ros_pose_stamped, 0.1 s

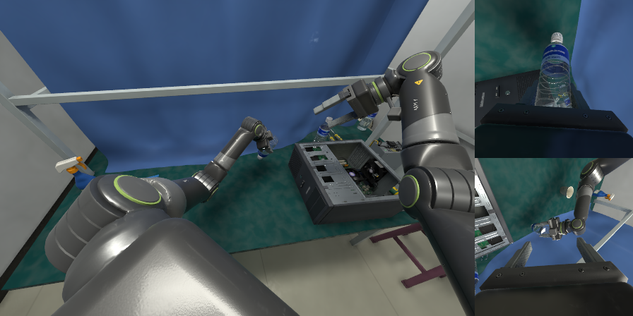R 654 93 434, -19 67 -72, -61 49 62, 92. L 695 282 187, 59 -17 -79, 68 63 38, 57. Camera 123 50 707, 56 42 -71, 60 -80 0
right_pose: {position: {x: 0.6542, y: 0.0926, z: 0.4337}, orientation: {x: -0.339, y: 0.863, z: 0.373, w: 0.039}}
right_gripper: {position: 0.0920}
left_pose: {position: {x: 0.6954, y: 0.2822, z: 0.1871}, orientation: {x: 0.427, y: 0.844, z: 0.062, w: 0.319}}
left_gripper: {position: 0.0568}

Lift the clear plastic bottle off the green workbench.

right_pose: {position: {x: 0.6521, y: 0.0839, z: 0.4144}, orientation: {x: -0.156, y: 0.905, z: 0.392, w: -0.049}}
right_gripper: {position: 0.0870}
left_pose: {position: {x: 0.6879, y: 0.2693, z: 0.1947}, orientation: {x: 0.305, y: 0.893, z: -0.068, w: 0.324}}
left_gripper: {position: 0.0536}
